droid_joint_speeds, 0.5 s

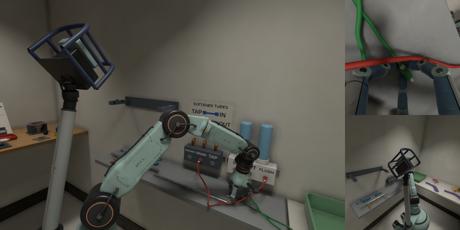R joints 45 28 80 18 65 -163, 422 -362 16, 6 10 -99, -35 93 7, 30, tips 0 -23 146, 20 11 146, -20 12 147. Torso joints 74. Base. Camera -346 -463 542, 84 51 -19, 52 -85 4

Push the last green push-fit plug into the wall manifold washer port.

[0.06, -0.02, -0.07, -0.01, 0.10, -0.03, 0.78, 0.000, 0.000, 0.000, 0.000, 0.000, 0.000, 0.000, 0.000, 0.000, 0.000, 0.000, 0.000, 0.000]
